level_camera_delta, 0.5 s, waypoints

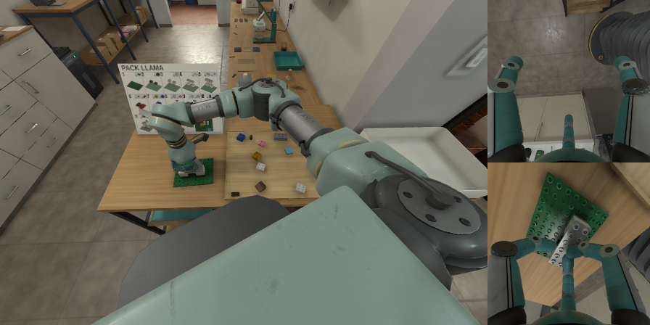R -203 534 334, 0 100 0, 10 0 -100, 13, tips 0 -30 133, 6 1 132, -7 3 132. L -518 272 -36, 0 100 0, 89 0 45, 142, tips 0 82 147, 71 -41 147, -71 -41 147. Base. Head -27 56. Camera 1439, 0 83 56, 100 0 0

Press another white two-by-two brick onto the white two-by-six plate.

R500483501500500500492t500506498i490495492m508495493 L500500500500500500500 B500500500
